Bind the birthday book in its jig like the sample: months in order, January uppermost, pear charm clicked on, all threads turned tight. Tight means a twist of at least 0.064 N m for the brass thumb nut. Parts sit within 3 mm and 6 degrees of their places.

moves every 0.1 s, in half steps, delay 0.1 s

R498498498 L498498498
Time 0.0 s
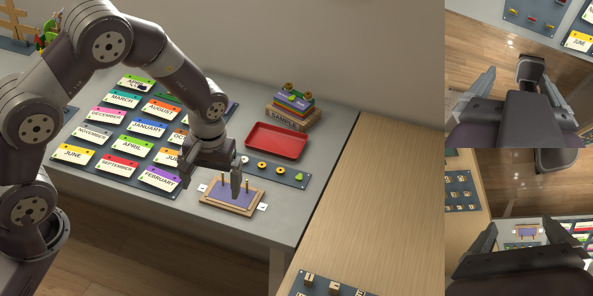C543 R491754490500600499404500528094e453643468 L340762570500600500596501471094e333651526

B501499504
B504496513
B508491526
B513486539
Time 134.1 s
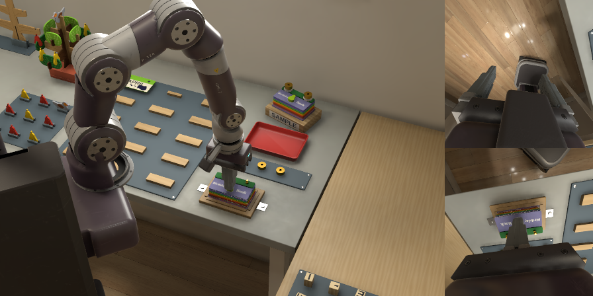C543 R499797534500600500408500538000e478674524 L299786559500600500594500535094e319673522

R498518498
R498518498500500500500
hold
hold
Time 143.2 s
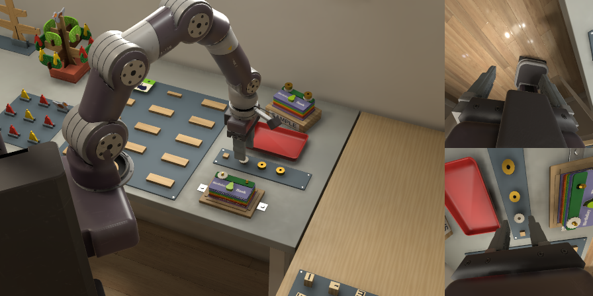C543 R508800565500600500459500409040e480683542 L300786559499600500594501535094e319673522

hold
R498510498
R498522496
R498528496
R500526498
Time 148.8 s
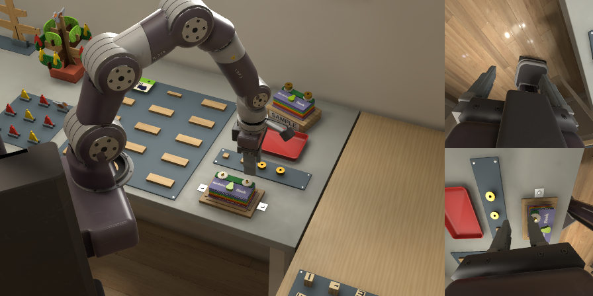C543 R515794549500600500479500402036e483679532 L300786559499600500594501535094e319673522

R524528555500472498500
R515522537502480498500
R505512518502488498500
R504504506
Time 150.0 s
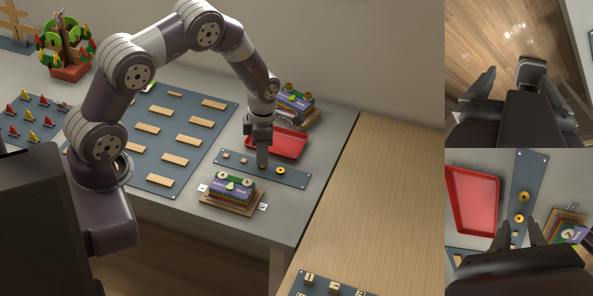C543 R520800560500600500498500400036e486685538 L300786559499600500594501535094e319673522

R500526498
R498534498
R498530498
R498520498
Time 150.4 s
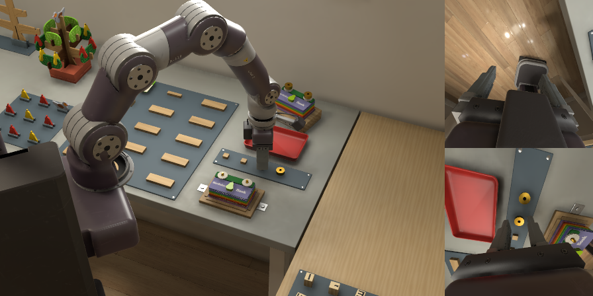C543 R519807560500600500498500400036e488690540 L300786559499600500594501535094e319673522

R500508498500500500500
hold
hold
R498498498500500500480
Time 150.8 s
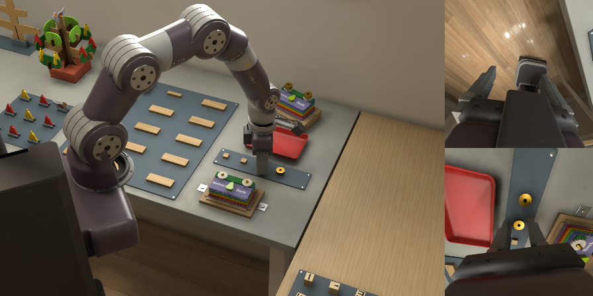C543 R520808560500600500498500400036e489691540 L300786559499600500594501535094e319673522

hold
hold
hold
R500496498
R500486498502500500494
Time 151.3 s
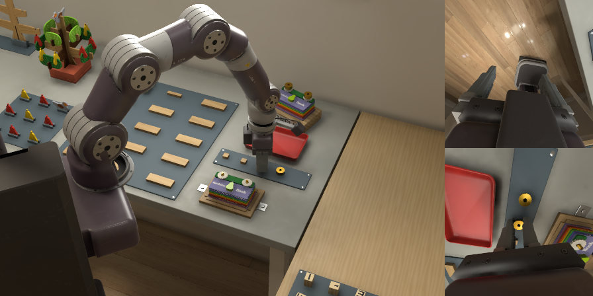C543 R519808560500600500498500400020e489691540 L300786559499600500594501535094e319673522

R498474496
R490452492
R481436485
R459438472498492500500
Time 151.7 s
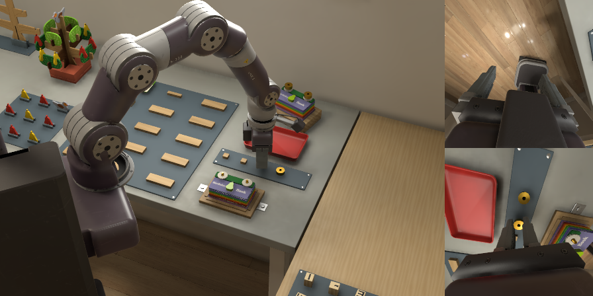C543 R518800559500600501498501400019e485684537 L300786559499600500594501535094e319673522

R442454460498482500500
R426472451500474502500
R418486447500472502500
R422496447498474502500
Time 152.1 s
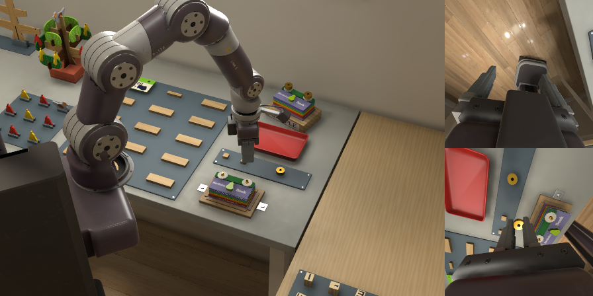C543 R504793550500600501514501401019e476674532 L300786559499600500594501535094e319673522

R432500453498478500500
R449500466500484500500
R467500479500490502500
R483500487
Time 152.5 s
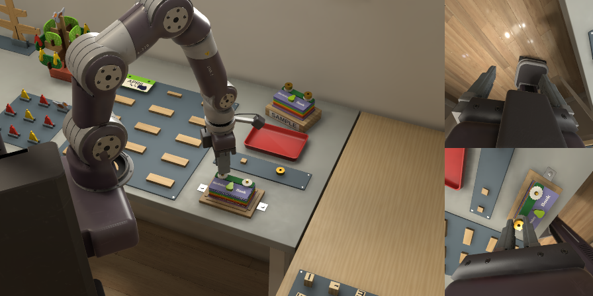C543 R493793543500600500526500403019e471671529 L300786559499600500594501535094e319673522

R492500494
hold
hold
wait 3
R508500498
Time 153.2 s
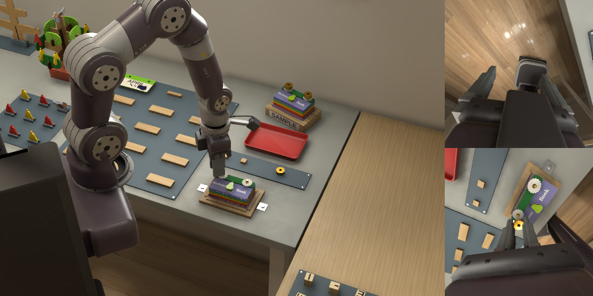C543 R492793543500600500526500403019e471671528 L300786559499600500594501535094e319673522

R514504501
R514506501
R510506500
R504506500
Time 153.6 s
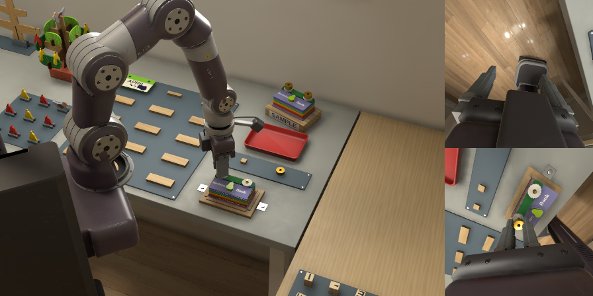C543 R495794543499600500526500403019e473672529 L300786559499600500594501535094e319673522

R500506500
R498504498
R498502498500506500500
R498500498500544500500
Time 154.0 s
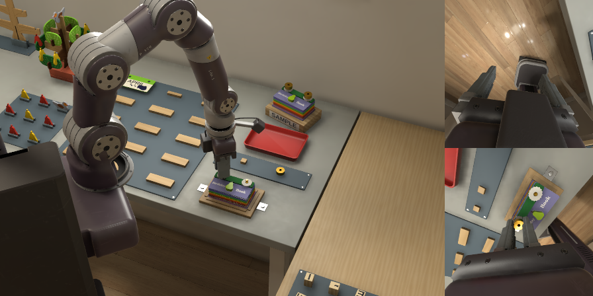C543 R495795543500600500521500402019e473673529 L300786559499600500594501535094e319673522

R498500498502586500500
R498500498502608500500
R498500498500610500500
R498500498500612502500
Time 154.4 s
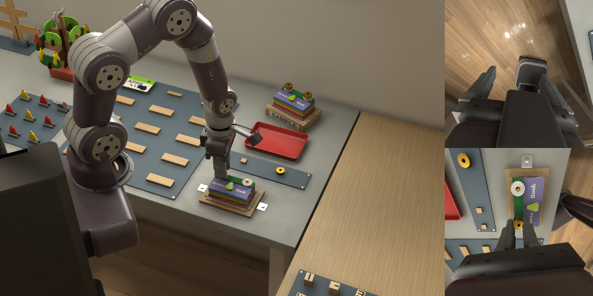C543 R495795543500600500457500410019e473673530 L300786559499600500594501535094e319673522

R498500498502612502500
R498500498502612500500
R498500498500610500500
R500500498500612502500
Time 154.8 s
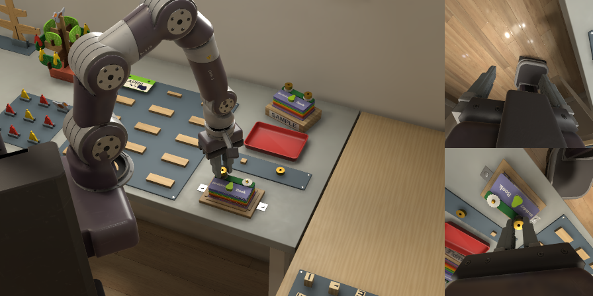C543 R495795543500600500402500478019e474673530 L300786559499600500594501535094e319673522

R500500498502612502500
R500500498502612500500
R500500498500612500500
R500500498500612500500
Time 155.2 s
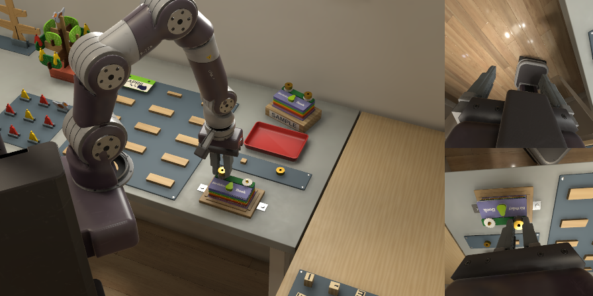C543 R495795543500600500412501547019e474673530 L300786559500600500594501535094e319673522

R500500498502612500500
R500500498502612500500
R500500498502610500500
R500500498502610500500
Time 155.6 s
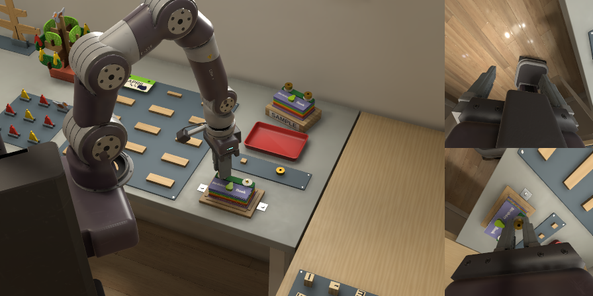C543 R495795543501600499473501596019e474673530 L300786559499600500594501535094e319673522

R500500498502612500500
R500500498502612500500
R500500498502610500500
R500500498502612500500
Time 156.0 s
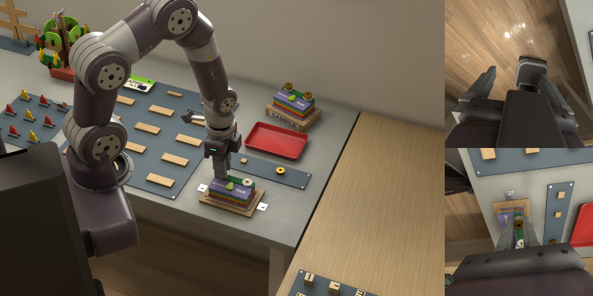C543 R495796543500600499559500580019e474673530 L300786559499600500594501535094e319673522

R500500498502612500500
R500500498502612500500
R500500496502610500500
R500500496502610500500e496504496
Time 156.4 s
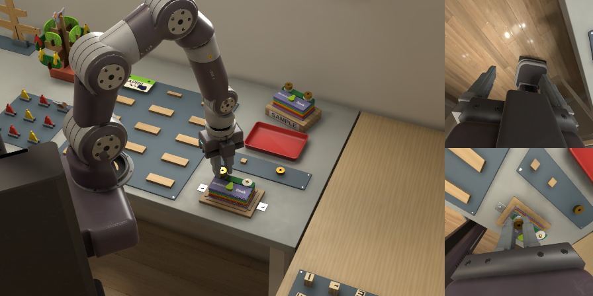C543 R495796543500600500597500523019e474673530 L300786559499600500594501535094e319673522

R498500498502612500500
R498500498500612500500
R498500498500606500500
R498500498500576500500
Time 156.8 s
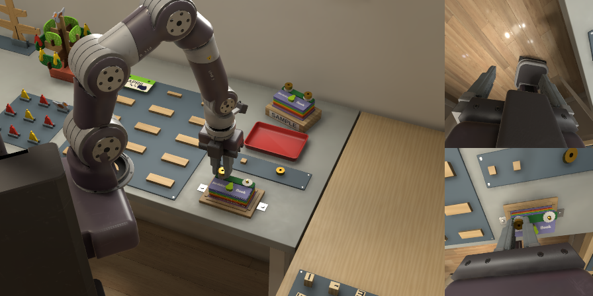C543 R495796543500600500584500446019e473673529 L300786559499600500594501535094e320674522

R498500498500542500500
R498500498500518500500
hold
hold
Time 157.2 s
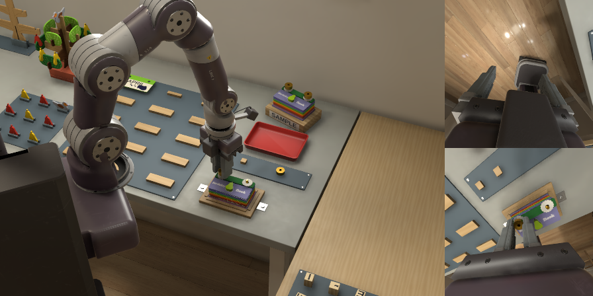C543 R495796543500600500572500430019e473673529 L300786559499600500594501535094e319674522

R498500498500494500510
R498500498500482500500
R500500498500444500500
R500498498500408500500
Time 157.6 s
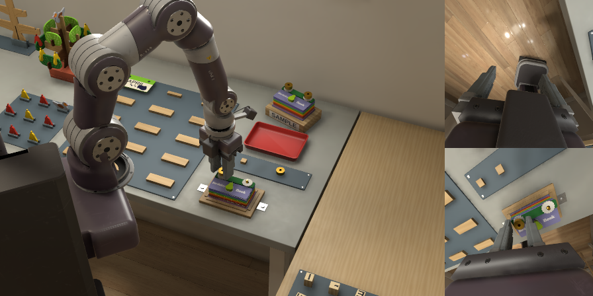C543 R495796543500600500583500444029e473673530 L300786559499600500594501535094e319674522

R500498498500390500500
R500498498500386500500
R500498498500386500500
R500498498500386500500
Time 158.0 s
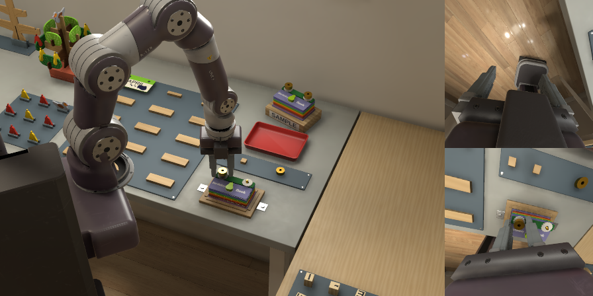C543 R495796543500600500595500531029e473673530 L300786559499600500594501535094e319674522

R498500498500386500500
R498500498500386500500
R500498498500386500500
R500498498500386500500
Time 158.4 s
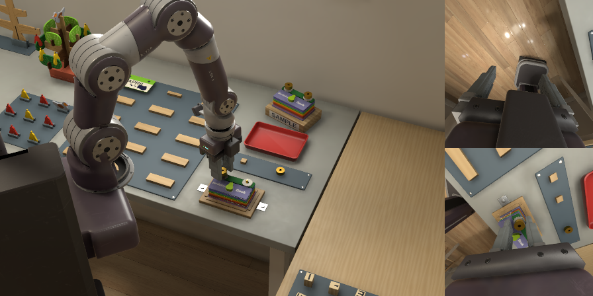C543 R495796543500600500550500586029e474673530 L300786559499600500594501535094e319674522

R500498498500386500500
R498498498500386500500
R500498498500386498500
R498498498498386498500
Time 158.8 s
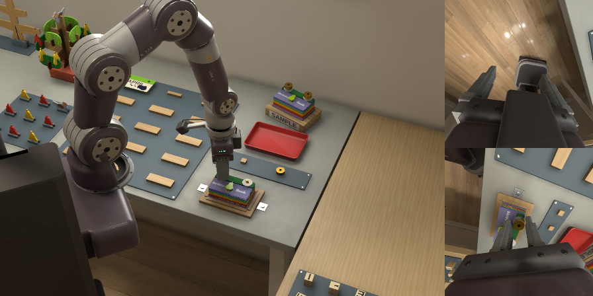C543 R495796543500600500471500596029e474673529 L300786559499600500594501535094e319674522

R498498498498386500500
R500498498500386500500
R500500498500386500500
R500500498500386500500
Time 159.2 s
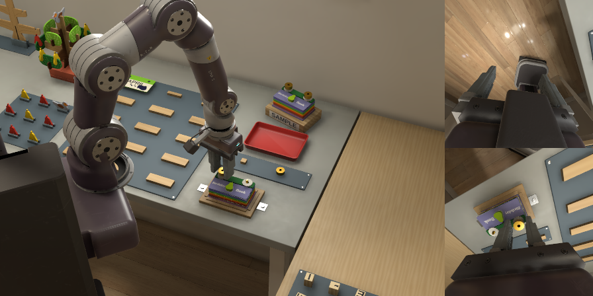C543 R495796543500600500406500534029e474673529 L300786559499600500594501535094e319674522

R500498498500386500500
R500498498500386498500
R498498498500386498500
R498498498500386498500
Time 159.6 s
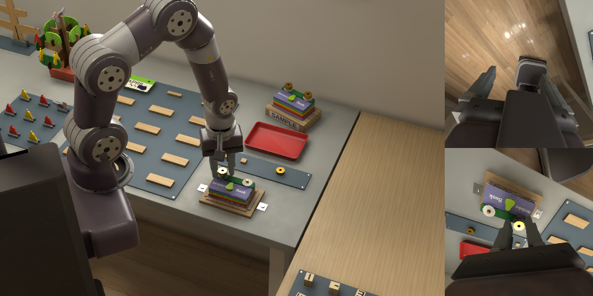C543 R495796543500600500407500463029e474673529 L300786559499600500594501535094e319674522

R500498498500386500500
R500498500498388500500
R500498500500386498500
R500498498500392498500
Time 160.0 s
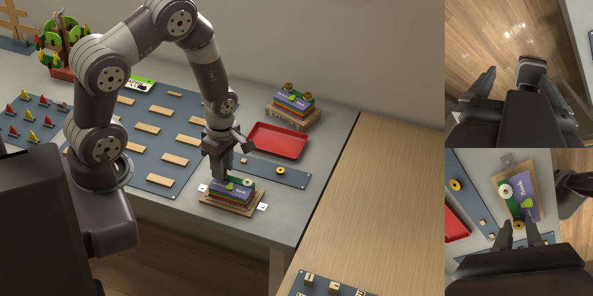C543 R495796543500600500464500407029e473673529 L300786559499600500594501535094e319674522

R500498496500422500500
R498498498500456500486
hold
R500498498500498500500
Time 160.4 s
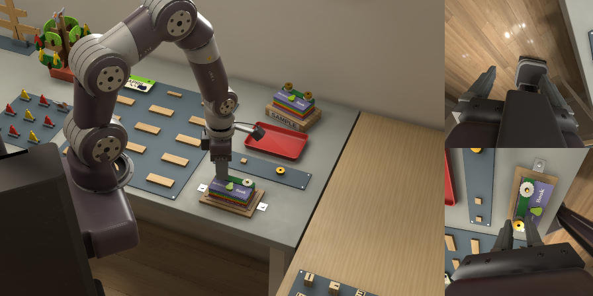C543 R495796543500600500502500400019e473673529 L300786559499600500594501535094e319674522

R500498498500510500500
R500498498500524500500
R500498498500560500495
R500498498502594500500
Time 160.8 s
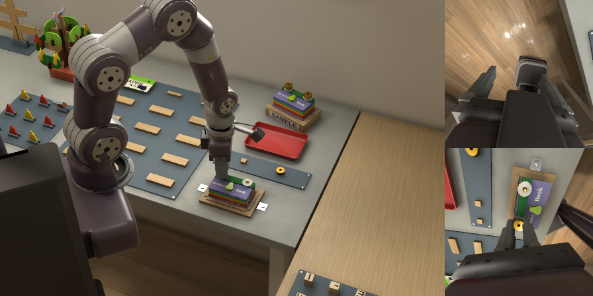C543 R495796543500600500481500402019e473673529 L300786559499600500594501535094e319674522

R500498498502610500500
R500500498500614500500
R500500498500614500500
R498500498500614500500
